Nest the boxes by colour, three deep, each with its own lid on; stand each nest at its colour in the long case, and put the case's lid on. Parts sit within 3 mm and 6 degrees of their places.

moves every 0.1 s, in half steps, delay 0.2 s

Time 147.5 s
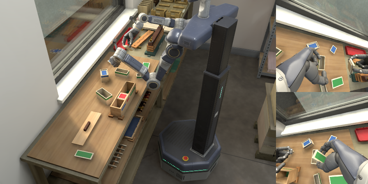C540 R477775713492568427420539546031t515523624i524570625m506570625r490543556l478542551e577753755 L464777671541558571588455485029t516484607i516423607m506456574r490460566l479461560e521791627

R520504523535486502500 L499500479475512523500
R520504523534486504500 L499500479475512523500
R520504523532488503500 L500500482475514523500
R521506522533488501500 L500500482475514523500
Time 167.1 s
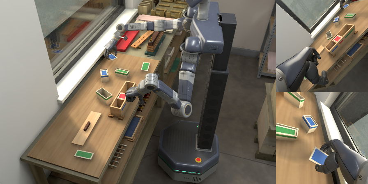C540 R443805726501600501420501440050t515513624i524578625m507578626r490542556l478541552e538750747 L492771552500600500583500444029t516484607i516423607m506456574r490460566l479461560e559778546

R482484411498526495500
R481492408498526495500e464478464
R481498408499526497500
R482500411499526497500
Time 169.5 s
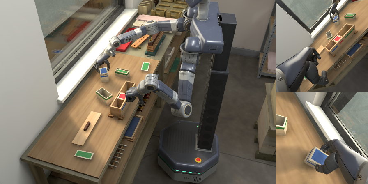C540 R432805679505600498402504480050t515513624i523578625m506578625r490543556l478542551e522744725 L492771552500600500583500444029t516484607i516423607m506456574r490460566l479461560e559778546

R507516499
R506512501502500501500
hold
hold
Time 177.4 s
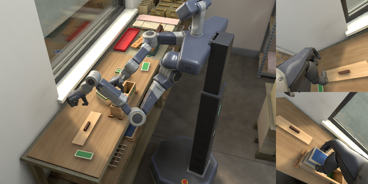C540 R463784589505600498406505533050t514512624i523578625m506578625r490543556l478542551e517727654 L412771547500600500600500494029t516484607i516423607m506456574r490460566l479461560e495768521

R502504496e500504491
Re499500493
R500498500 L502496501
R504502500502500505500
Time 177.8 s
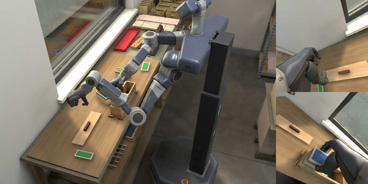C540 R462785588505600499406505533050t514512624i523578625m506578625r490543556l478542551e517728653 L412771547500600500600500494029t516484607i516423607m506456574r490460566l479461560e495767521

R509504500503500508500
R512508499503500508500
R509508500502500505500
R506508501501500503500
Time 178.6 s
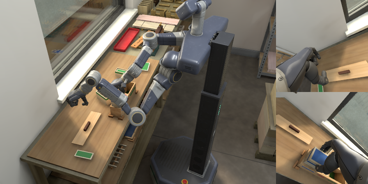C540 R463788588499600501406499533050t514512624i523578625m506578625r490543556l478542551e517729652 L412771547500600500600500494029t516484607i516423607m506456574r490460566l479461560e495767521

R504514502
R504530502
R504540502
R502542501e503520495
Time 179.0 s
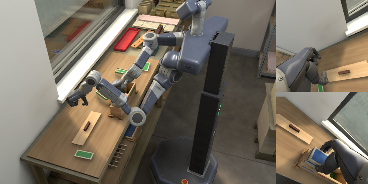C540 R464791588499600501406499533050t514512624i523578625m506578625r490543556l478542551e517730652 L412771547500600500600500494029t516484607i516423607m506456574r490460566l479461560e495767521

R504534502e501512494
R504520500
R504508500
hold
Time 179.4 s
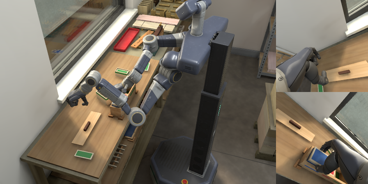C540 R463799588499600501406499533050t514512624i523578625m506578625r490543556l478542551e517734652 L412771547500600500600500494029t516484607i516423607m506456574r490460566l479461560e495767521

hold
R502496501t500517498i499491498m501492498
Rt500506500i500497500m500497500
Rt500499500i500501500m500501500
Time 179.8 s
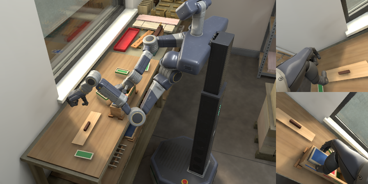C540 R464800588499600501406499533050t514512624i523578625m506578625r490543556l478542551e518735652 L412771547500600500600500494029t516484607i516423607m506456574r490460566l479461560e495767521

Rt500498500i500502500m499502500
Rt500497500i500503500m500503500
Rt500496500i500504500m500504500
Rt501497500i500506500m500505500r500498504l500498504
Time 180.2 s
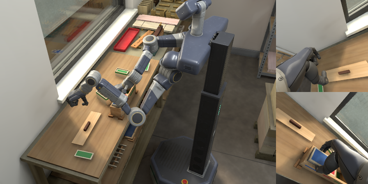C540 R463800588499600501406499533055t514510624i523580625m506580626r490543556l478542551e518735652 L412771547500600500600500494029t516484607i516423607m506456574r490460566l479461560e495767521

Rt501499500r500499503l500499503
Rr500498507l501498506
Rt500501500r500499504l501500503 Lt501501504i500497506m500500505
Rr500500504l500500503 Lt502508512i501487514m499498521
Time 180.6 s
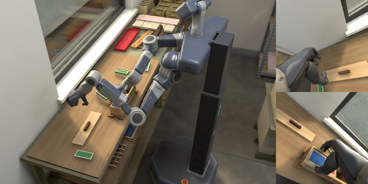C540 R463800588499600501406499533063t515507624i523586625m506585626r490542560l478540555e518735652 L412771547500600500600500494029t516484607i516423607m506456574r490460566l479461560e495767521

Rr500500502l500500502 Lt501518516i503478516m499477542
Rr500500502 Lt499524512i505478510m500445544
Lt499519504i505489503m501447527
Rr500500502l501500501 Lt499510499i505495499m501464508
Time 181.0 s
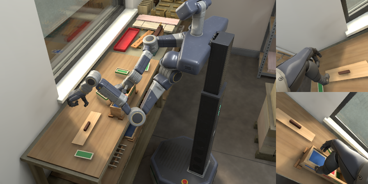C540 R463800588499600501406499533062t515508624i523586625m506585625r490541564l478540558e518735652 L412771547500600500600500494057t517497622i518404624m505445609r490460566l479461560e495767521

Rr500499501 Lt499504499m501483500
Rr500499501
Rl500499501
hold
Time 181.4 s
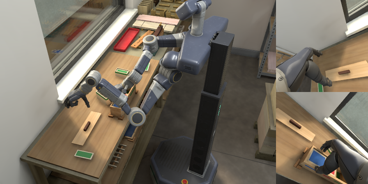C540 R463800588499600501406499533062t515508624i523586625m506585625r490540566l479540559e518735652 L412771547500600500600500494096t516511623i523399626m506396626r490460566l479461560e495767521

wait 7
R503476504 L505498494500492500500t500488502i500503500m500507500
R505452507 L506498483500484500500t500484502i500509500m500512500
R510430516 L508498475500476500500t500486501m500511500
R516418530e498460535 L508498470499470502500t500497500m500510500
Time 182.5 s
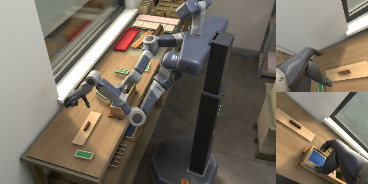C540 R463798588499600501406499533062t515508624i523586625m506585625r490540566l479539560e517734652 L412771546500600500600500496096t515509624i523401626m506395626r490460566l479461560e495767521

R525420548500498500500e502454555 L508498466499466502500t499498500i501499499m500505500
R532430565500496500500e508460573 L509498464500464500500i501502500m500504500
R537446579501494498500e517474587 L509498464500464500500t500499500i500499500m500500499
R541458588501494498500e526482591 L510496462498464499500t500495500i500502500m500502500r500500498l500500498
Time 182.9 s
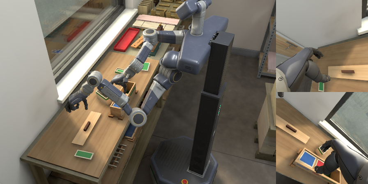C540 R466781595499600501405499533062t515508624i523586625m506585625r490540566l479539560e517725661 L413771539499600500598501518074t515498625i523408626m506409626r490460566l479461560e496768520

R545472590498494499500e535486596 L510498462498464499500t500502500i500498500m500501500r499500500l500501500e496494494
R545484592500494500500e545492598 L510498462500464500500t500497500i500501500m500503500r500500499l500500499e496494494
R546492595501492498500e553498596 L510498462500464500500t500502499m500499500r500500501l500500501
R546496595501492498500e562500591 L510498462500464500500t500499500i500500499m500501500
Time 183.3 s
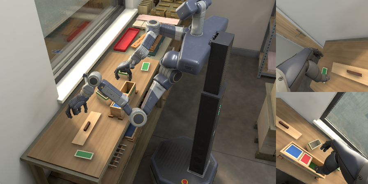C540 R475772613499600500404499528062t515508624i523586625m506585625r490540566l479539560e523721682 L415771531500600499590500545070t515494625i524409626m506411625r490460565l479461559e496768520

R546498595500492500500e573504590 L509500464500464500500t500494500i500502500m500503500r500499498l500499498
R546500595500494500500e585504590 L509502464500464500500t500501500m500499500r500500501l501500500
R545498594498494499500e594502581 L508504462500464500500m500498500
R545498594499492497500e604508574 L509512460498464499500l500500501
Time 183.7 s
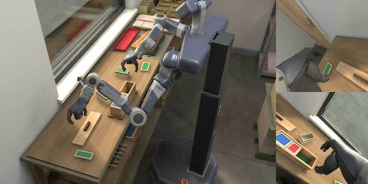C540 R485771634499600501403499523062t515508624i523586625m506585625r490540566l479539560e537721703 L416771522500600500574500568068t515493625i524409625m506412625r490460565l478461559e496767519

R546500595501492498500e610508562 L511522456498464499500
R546502595500492500500e622510555 L513538453500464500500
R546500595500494500500e626510543 L511560452500466500500
R546498595500494500500e629508529 L512578454500470500500
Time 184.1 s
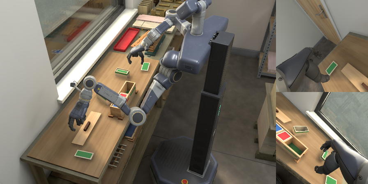C540 R494771655500600500401500517062t515508624i523586625m506585625r490540566l479539560e560722720 L418774513500600500552500585070t515495625i524411626m506410625r490460566l479461559e495766520

R546498595500492500500e630508514 L509592464499476502500
R545498594500492500500 L506596474499482502500
R542500590501494498500 L504594487500490500500
R539500582501494498500 L504588493498496499500
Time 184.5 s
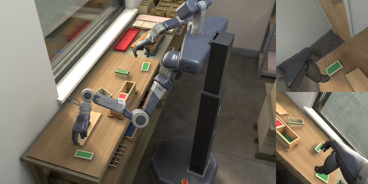C540 R504771676500600500401500511062t515508624i523586625m506585625r490540566l479539560e589724727 L420791503500600500531500595070t515496624i524411626m506410625r490460566l478461559e500772521

R531500563 L502568496497498501500
R522500545500496500500e541502489 L503548499
R512500524 L503528499e504506500
L501514498
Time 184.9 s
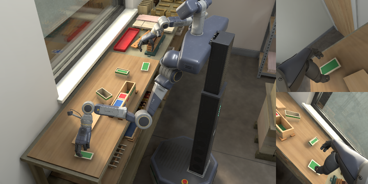C540 R512771694500600500400500507062t515508624i523586625m506585625r490540566l479539560e610727725 L420810501500600500525500597070t515496624i524411626m506410625r490460566l478461559e504778525

L501504498
L502502501
hold
L502498501
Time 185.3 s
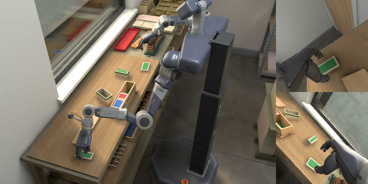C540 R513771697500600500400500506062t515508624i523586625m506585625r490540566l479539560e613727724 L420815501500600499525501597070t515496624i524411626m506410625r490460566l478461559e505779525

hold
hold
L502516501t500492500i500506500m500508500
L502532501t500488500i500510500m500512500
L502530501t500489500i500510500m500512500
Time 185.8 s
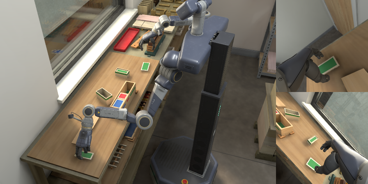C540 R513771697500600500400500506062t515508624i523586625m506585625r490540566l479539560e613726724 L420816501500600499525501597067t515494625i524412626m506412625r490460566l478461559e505779526

L503518499t500490500i500510500m500511500
L503508499t500492500i500506500m500505500
L503502499t500502500i500506500m500501500
Lt501495499i500504499m500503499r500500499
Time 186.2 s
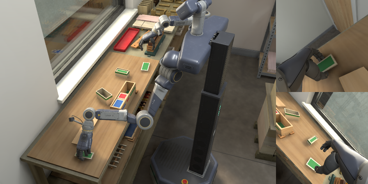C540 R513771697500600500400500506062t515508624i523586625m506585625r490540566l479539560e613726724 L420821501500600499525501597044t515483625i524424626m506425626r490460566l478461559e506780527

Lt501486497i499507498m500508498r500500497l501500498
Lt502477495i499509498m500510497
Lr500500497l501500497
Lt502478495i499512498m499512497r500500497
Lr500500497l500500498
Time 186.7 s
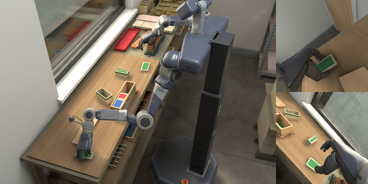C540 R513771697500600500400500506062t515508624i523586625m506585625r490540566l479539560e613726724 L420821501500600499525501597042t515482624i524426625m507426625r490460564l479460558e506780527

Lr500500497l500500498
hold
L502496501t501478495m500511497r500500497l500499498
L503476504
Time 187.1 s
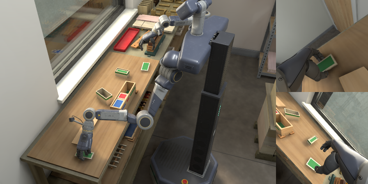C540 R513771697500600500400500506062t515508624i523586625m506585625r490540566l479539560e613726724 L420821501500600499525501597041t515482624i524426625m506426625r491460560l479460555e506780527

L504450509500504500500r500499498l500499498
R503498499 L509430522500508500500
L513420540500514500500e497494492
L518426563500524500500r499499499l500499499e501498494
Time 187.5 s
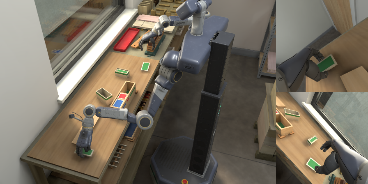C540 R513771697500600500400500506062t515508624i523586625m506585625r490540566l479539560e613726724 L421814503500600499527501596041t515482624i524426625m506426625r491460558l479459552e506780526

L521440578501530498500
L522460581503534499500
L520474580503538499500r500498499
L520484575501538498500
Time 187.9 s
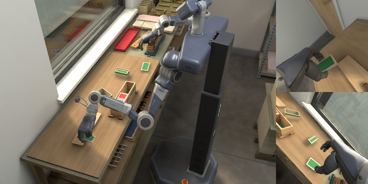C540 R513771697500600500400500506062t515508624i523586625m506585625r490540566l479539560e612726724 L424799518500600499545501589041t515482624i524426625m506426625r490459557l478458551e506780525

L520490572501538498500e515512505
L520494571502538501500e514510503
L520496571503538499500
L519498570503538499500
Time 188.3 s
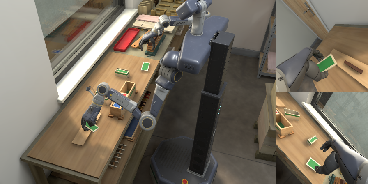C540 R513771697500600500400500506062t515508624i523586625m506585625r490540566l479539560e612726724 L428796534500600500569500572041t515482624i524426625m506426625r490457556l478458551e510783528

L518500572503538499500
L518500572503538499500
L519498570500538500500
L519498570500538500500e503502504
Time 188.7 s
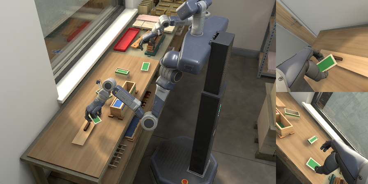C540 R513771697500600500400500506062t515508624i523586625m506585625r490540566l479539560e612727724 L432796551501600501587499549041t515482624i524426625m506426625r490457556l478458551e513786530

L519500570503536499500e499498502
L519500570503536499500e496500504
L520498571501538498500
L519498570501538498500
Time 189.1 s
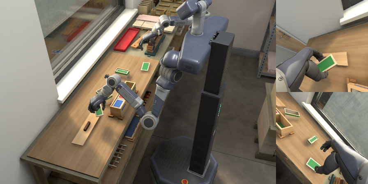C540 R513771697500600500400500506062t515508624i523586625m506585625r490540566l479539560e612726724 L436796567502600501598498522041t515482624i524426625m506426625r490457556l478458551e513787531

L519498570503538499500
L519500570503538499500
L519500570500538500500e480490504
L519498570500536500500
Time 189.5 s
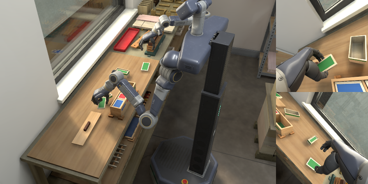C540 R513771697500600500400500506062t515508624i523586625m506585625r490540566l479539560e612727724 L440796583503600501600497492041t515482624i524426625m506426625r490457556l478458551e511787533

L519498570501536498500
L519500570501538498500
L519500570501538498500
L519498570503538499500
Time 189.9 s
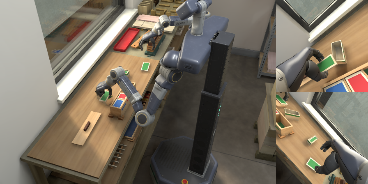C540 R513771697500600500400500506062t515508624i523586625m506585625r490540566l479539560e613726724 L444796599504600499593496464041t515482624i524426625m506426625r490457556l478458551e506784535

L519498570503538499500e466482514
L519498570500538500500e462478517
L520498568500536500500e463480524
L519498570501536498500e464480527
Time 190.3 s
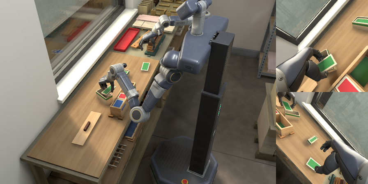C540 R513771697500600500400500506062t515508624i523586625m506585625r490540566l479539560e613726724 L448796615505600498579495438041t515482624i524426625m506426625r490457556l478458551e499781538

L519500570501538498500e464478531
L519498570500538500500e467476535
L519498570500538500500e467476539
L519498570501538498500e470476543
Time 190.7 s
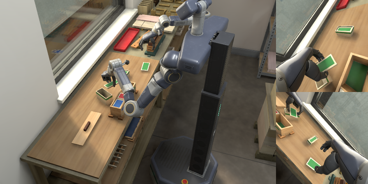C540 R513771697500600500400500506062t515508624i523586625m506585625r490540566l479539560e613726724 L452796631505600496557494418041t515482624i524426625m506426625r490457556l478458551e491776544

L519498570501536498500e472474546
L519498570502536501500e475474550
L520500568500538500500e477472555
L520500568500538500500e478470561
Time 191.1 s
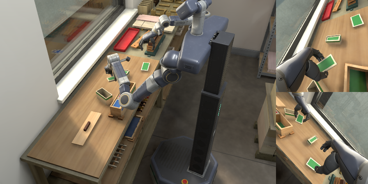C540 R513771697500600500400500506062t515508624i523586625m506585625r490540566l479539560e613726724 L455796647505600495532493405041t515482624i524426625m506426625r490457556l478458551e484770554

L519500570500536500500
L520502572501536498500
L520504572501538498500
L520506572500538500500
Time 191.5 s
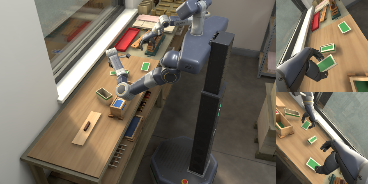C540 R513771697500600500400500506062t515508624i523586625m506585625r490540566l479539560e613727724 L459796663503600493503493400041t515482624i524426625m506426625r490457556l478458551e479764567

L521510573499536502500
L521518573502534501500
L520526568502530501500
L514532547500522500500
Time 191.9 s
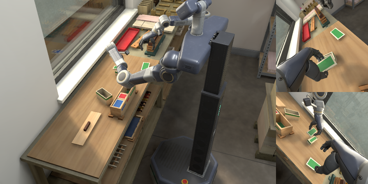C540 R513771697500600500400500506062t515508624i523586625m506585625r490540566l479539560e613726724 L464799680501600491474492404041t515482624i524426625m506426625r490457556l478458551e480756586

L507532526500512500500
L501524507
L499514497
hold
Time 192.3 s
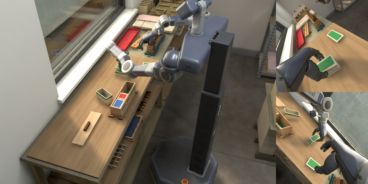C540 R513771697500600500400500506062t515508624i523586625m506585625r490540566l479539560e613726724 L466806690501600491461492408041t515482624i524426625m506426625r490457556l478458551e487750603

L502502496
hold
hold
hold
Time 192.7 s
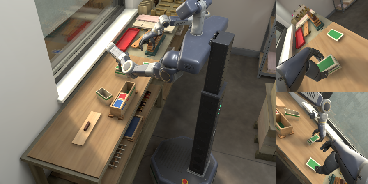C540 R513771697500600500400500506062t515508624i523586625m506585625r490540566l479539560e613726724 L466807690500600491461492408041t515482624i524426625m506426625r490457556l478458551e487750603

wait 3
L501496494
hold
L501498494
hold
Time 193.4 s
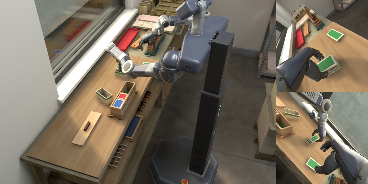C540 R513771697500600500400500506062t515508624i523586625m506585625r490540566l479539560e613726724 L466807690500600491461492408041t515482624i524426625m506426625r490457556l478458551e487751603

hold
hold
L501500494
L500502491502500501500
L500504491
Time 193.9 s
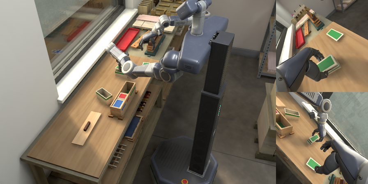C540 R513771697500600500400500506062t515508624i523586625m506585625r490540566l479539560e613726724 L466807690500600491461492408041t515482624i524426625m506426625r490457556l478458551e487751603

L503504495
L502504496
L501506498
L499504502
